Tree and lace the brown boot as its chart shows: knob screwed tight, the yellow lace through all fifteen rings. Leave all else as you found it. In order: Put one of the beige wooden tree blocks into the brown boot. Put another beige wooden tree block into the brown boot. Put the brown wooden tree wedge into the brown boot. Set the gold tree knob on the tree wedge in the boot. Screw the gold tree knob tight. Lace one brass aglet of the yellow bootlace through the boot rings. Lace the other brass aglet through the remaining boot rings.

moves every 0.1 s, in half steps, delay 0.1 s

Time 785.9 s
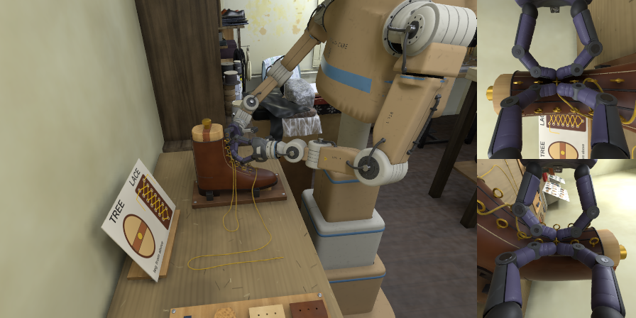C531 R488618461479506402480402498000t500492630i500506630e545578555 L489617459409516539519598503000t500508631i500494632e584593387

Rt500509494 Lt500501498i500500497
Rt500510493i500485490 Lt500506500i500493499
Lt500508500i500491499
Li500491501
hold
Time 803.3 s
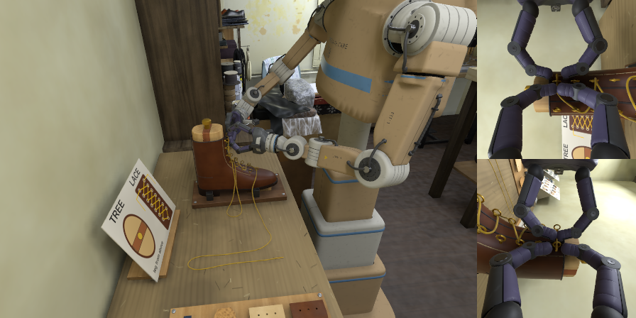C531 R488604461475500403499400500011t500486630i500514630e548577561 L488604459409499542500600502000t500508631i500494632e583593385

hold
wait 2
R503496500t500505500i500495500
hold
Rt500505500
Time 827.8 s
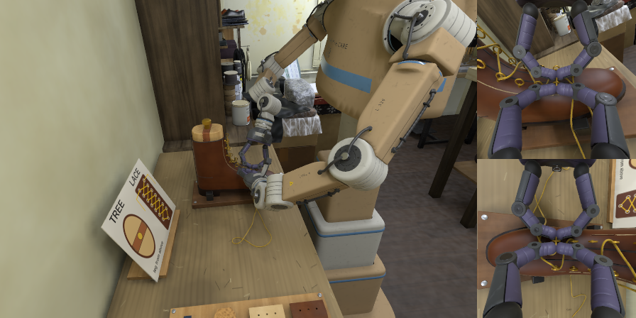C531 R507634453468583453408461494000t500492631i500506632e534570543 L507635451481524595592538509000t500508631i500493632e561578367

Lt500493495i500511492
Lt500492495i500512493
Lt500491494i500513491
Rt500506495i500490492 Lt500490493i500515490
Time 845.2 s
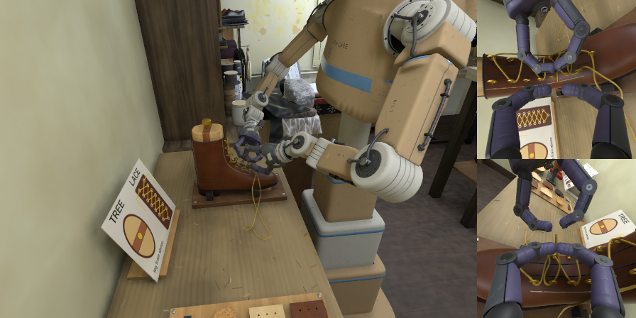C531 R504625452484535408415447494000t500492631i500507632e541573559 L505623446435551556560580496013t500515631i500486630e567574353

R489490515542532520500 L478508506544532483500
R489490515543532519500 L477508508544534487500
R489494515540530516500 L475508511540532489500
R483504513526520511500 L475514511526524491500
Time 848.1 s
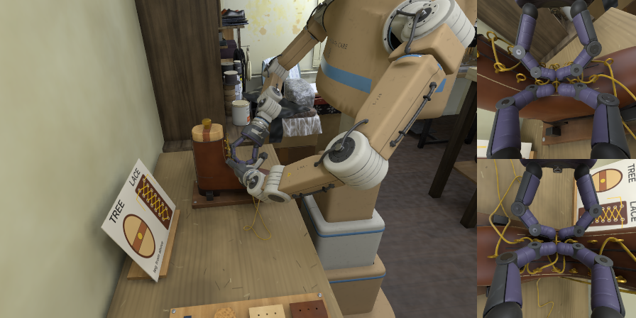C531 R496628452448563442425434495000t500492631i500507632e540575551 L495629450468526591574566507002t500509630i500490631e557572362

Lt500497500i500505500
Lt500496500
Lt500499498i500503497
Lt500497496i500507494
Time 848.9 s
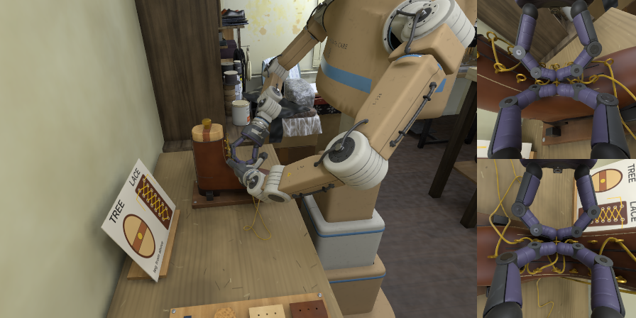C531 R496628452448563442425434495000t500492631i500506632e540575551 L495629450468526591574566507000t500508630i500493630e557572362

Rt500494499i500505498
Rt500492500i500509499
Rt500491501i500511501 Li500507496
Rt500495500i500507501
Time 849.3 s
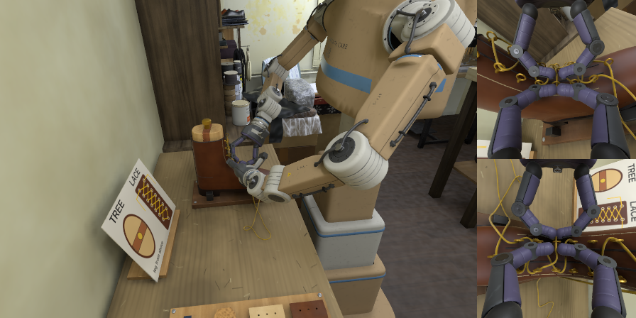C531 R496628452448563442425434495008t500486630i500511630e540575551 L495629450468526591574566507000t500508630i500494630e557572362

Rt500499500
hold
R507492500 L502498494
R515484496 L500502480
R520478492e495496496 L499504467495498504500
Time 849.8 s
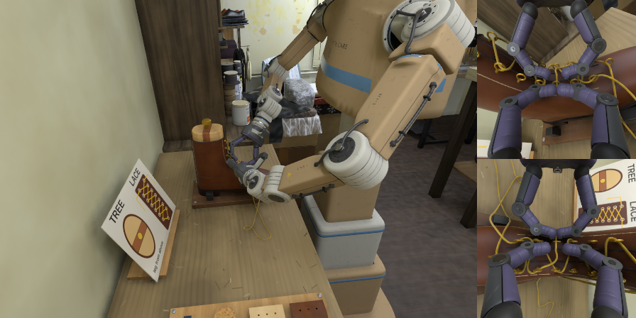C531 R496628452448563442425434495015t500484630i500516630e540575551 L495629449468526591574566507000t500508630i500494630e557572362

R525474489499500502500e495496496 L499502460487492511500
R522474479492494501500 L502496452476486520500
R520476465480486500500 L509488447466482527500
R515480454470480501500 L514478446459478532500
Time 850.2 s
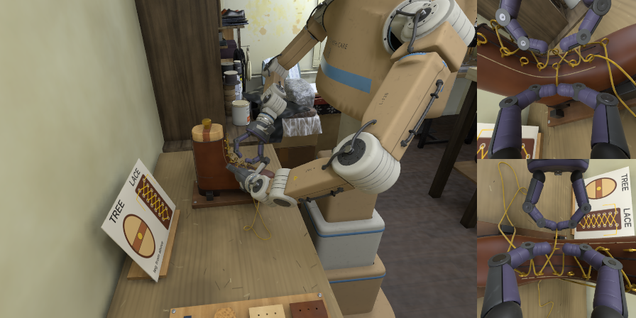C531 R500623449449561440426433496015t500484630i500516630e540575551 L495630441461532586568573504000t500508630i500494630e560570355

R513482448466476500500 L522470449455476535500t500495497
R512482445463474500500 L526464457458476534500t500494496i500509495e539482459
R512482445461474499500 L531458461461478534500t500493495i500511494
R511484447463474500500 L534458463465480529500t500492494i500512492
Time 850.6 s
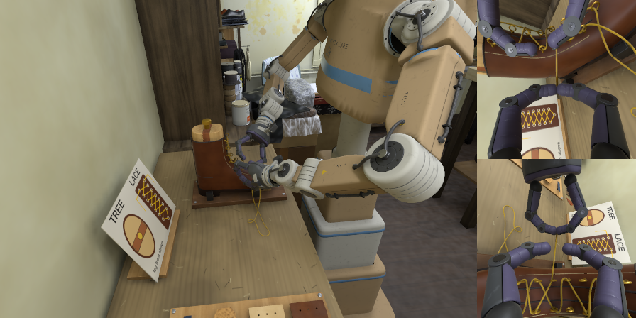C531 R503619437460544419426432499015t500484630i500516630e541576549 L498624429438544565549586489000t500508630i500494630e569565343

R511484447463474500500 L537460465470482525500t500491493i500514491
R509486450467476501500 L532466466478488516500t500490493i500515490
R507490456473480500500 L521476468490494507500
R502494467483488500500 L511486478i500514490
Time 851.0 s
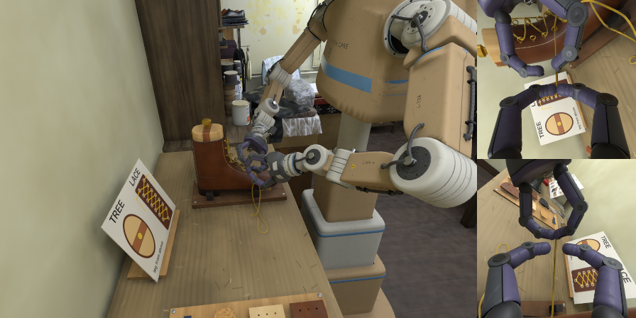C531 R506615425477520405426433503015t500484630i500516630e541578540 L505616420423544547536590474000t500507629i500495630e578565339

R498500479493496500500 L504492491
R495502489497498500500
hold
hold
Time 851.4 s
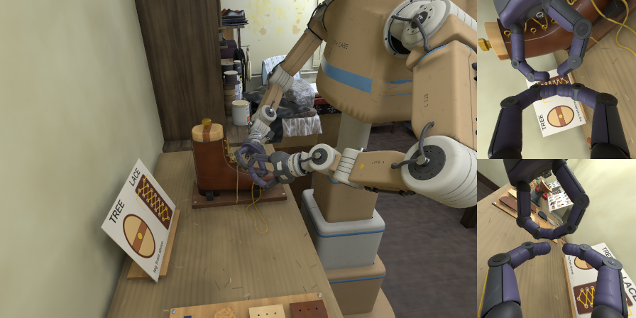C531 R505616419483512402426433505015t500484630i500516630e541579532 L506615417423544546535590473000t500507629i500495630e580563336

hold
Lt500494497i500510494
Lt500499499i500503498
Lt500501500i500501499
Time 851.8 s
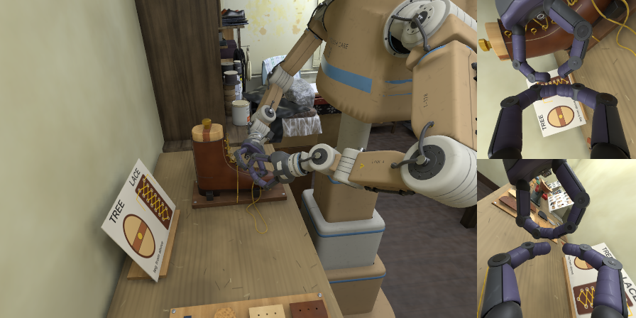C531 R505616419483512402426433505015t500484630i500516630e541579532 L506615417423544546535590473000t500507629i500495630e580563336

hold
R506494516 Lt500502500i500499500
R509490536e493496537 Lt500505500i500494500
R508488560501500498500 L503502500505500494500t500508501i500490501
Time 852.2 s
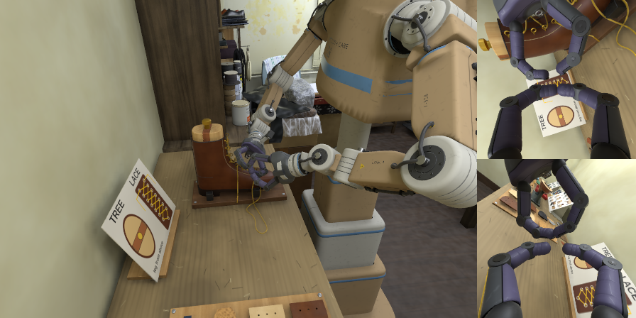C531 R506615421483513402426433505015t500484630i500516630e541579533 L506615417423544546535590473000t500509629i500494630e580563336

R508484577504502498500 L502508494511500481500i500490501
R503488591508502496500 L501516486519500467500
R500494596512502494500 L500524480524500453500i500497500
R496498598514504491500e498464585 L494528488530502445500
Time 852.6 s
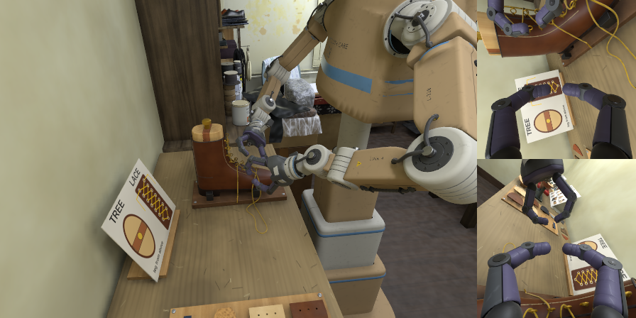C531 R506613438482518403424435502015t500484630i500516630e541576550 L506618415431551551550585483015t500516630i500484631e579559334

R494498601515504489500 L486528502530500441500t500499500
R492500603518504488500 L480530518532500439500e436490523
R491500602518504488500 L473530527532500439500
R493498599517504490500 L472530532530502441500
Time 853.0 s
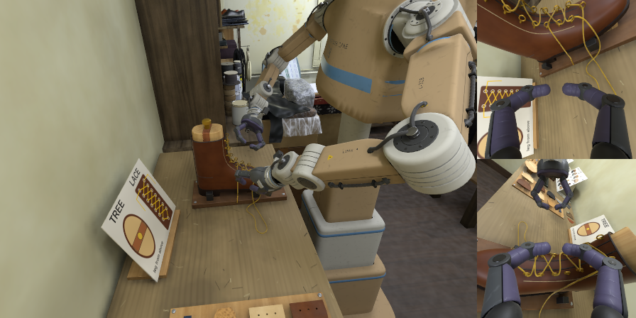C531 R505614460480532407419442497015t500484630i500516630e542567569 L502625416457563565582557500015t500516630i500484631e570554335

R493502599517504490500 L472530532530502441500
R494516587516504492500 L476526530530500445500
R496532571513502492500 L479524526525500451500
R498542543508502496500 L484518518518500464500
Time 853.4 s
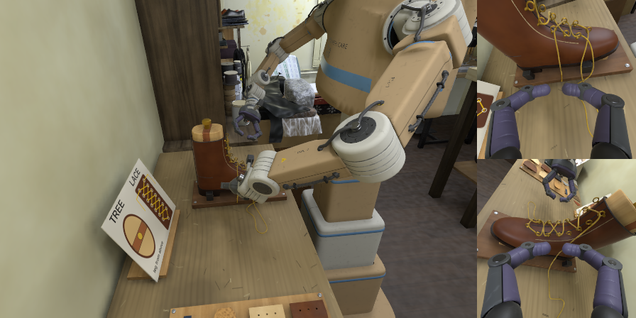C531 R503617480479545413415448493015t500484630i500516630e546558581 L497632423484559579598516508015t500516630i500484631e555557348

R500542520504502498500 L490510510512498477500
R504528505 L498504503
R503510500 L500500500501500498500
hold
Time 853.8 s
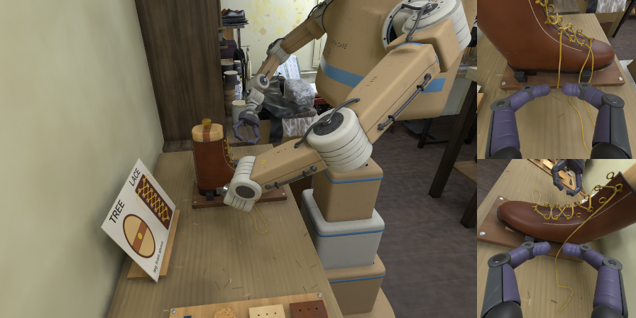C531 R503625485480547414414450493015t500484630i500516630e547559582 L495635426492554584600500509015t500516630i500484631e547560359

hold
L506504519496496502500t500498500i500503500
L506512539493492507500t500498498i500504498
L508520555492490511500t500500499i500501500
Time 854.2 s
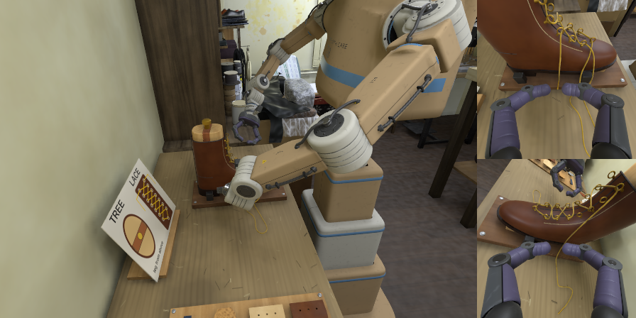C531 R502625485480547414414450493015t500484630i500516630e547560582 L495636428491556583599502510013t500515630i500485631e547560360

R503496500 L507520562492488511500t500497498i500505497
L505514555494492508500t500501501i500499501
L498508543496496505500t500498500i500504499
L498504533t500501501i500498501
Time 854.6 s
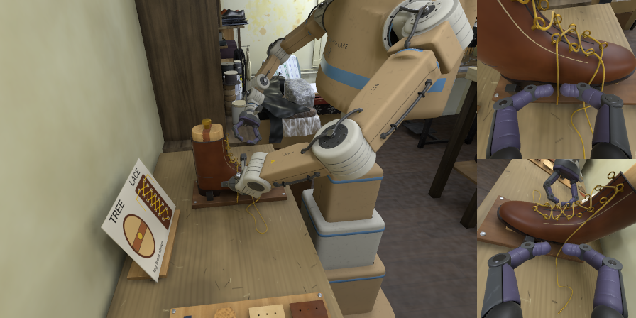C531 R503625485480547414414450493015t500484630i500516630e547560582 L496640440482559579598509516009t500513629i500488629e550566362

L500502524i500499501
L501500513
Le495496504
hold
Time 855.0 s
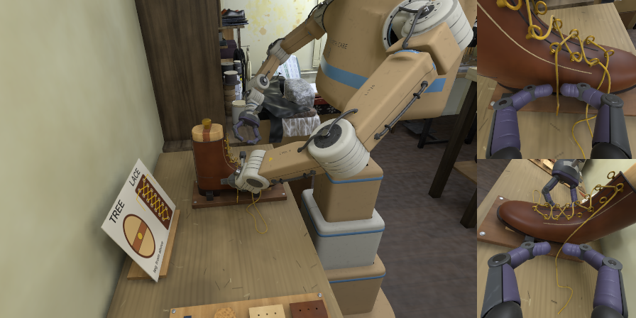C531 R503625485480547414414450493015t500484630i500516630e547560582 L495641445481559578598509517010t500513629i500487630e549568366

Lt500501501
hold
L501498506t500501502
L500498510
hold
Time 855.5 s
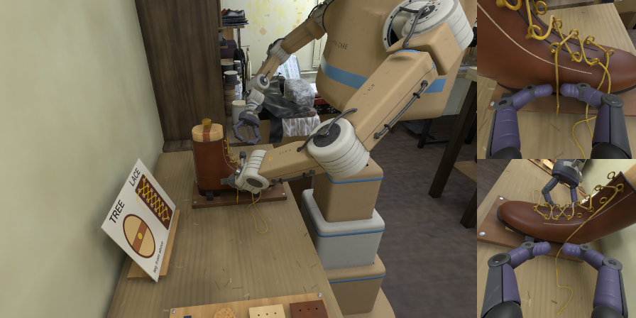C531 R503625484480547414414450493015t500484630i500516630e547560582 L495641445481559578598509517010t500513629i500487630e549567365

hold
Lt500502503
hold
Lt500497502i500505500
hold
Lt500497501i500505500
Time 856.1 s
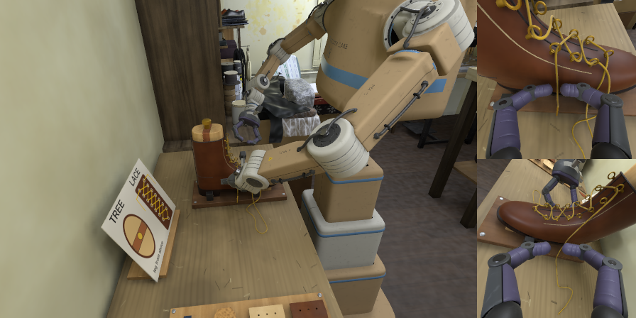C531 R503625484480547414414450493015t500484630i500516630e547560582 L495641445481559579598509516009t500513629i500487631e549567366

Lt500497501i500505500
Li500505500
Lt500498501
Lt500498501i500505500
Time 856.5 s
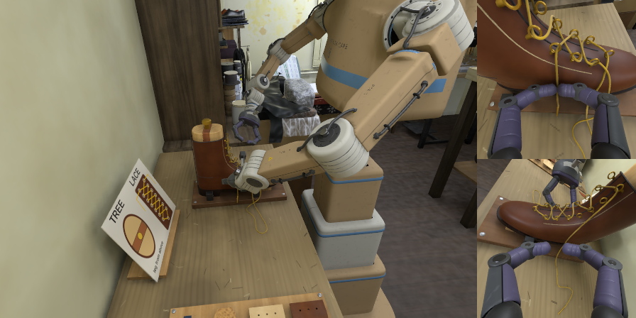C531 R503625484480547414414450493015t500484630i500516630e547560582 L495641445481559579598509516000t500508629i500493630e549567366

Lt500497501i500505500
Li500505500
Lt500499500i500503498
Lt500496498i500508495
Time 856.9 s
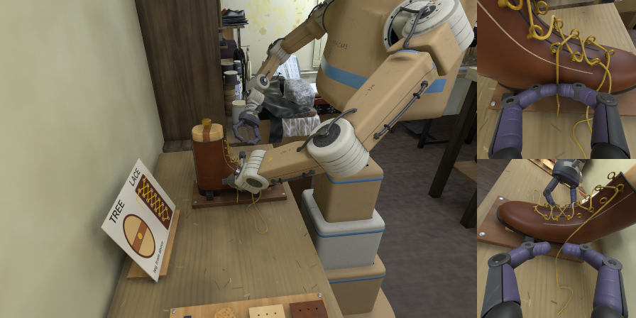C531 R503625484480547414414450493015t500484630i500516630e547560582 L495641445481559578598510517000t500508630i500495631e549567366

Lt500493496i500513492
Lt500493496i500514492
hold
Li500513492
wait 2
L506492499
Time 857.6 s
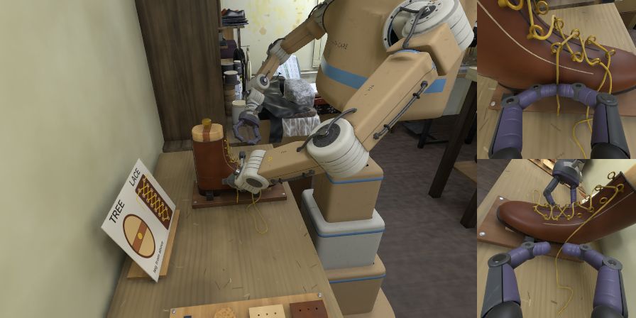C531 R503625484480547414414450493015t500484630i500516630e547560582 L494641445481559578598510517000t500507629i500495631e549567366

L508488489
L507488480
L508488479t500495497i500510494
L505492486t500497499i500507496
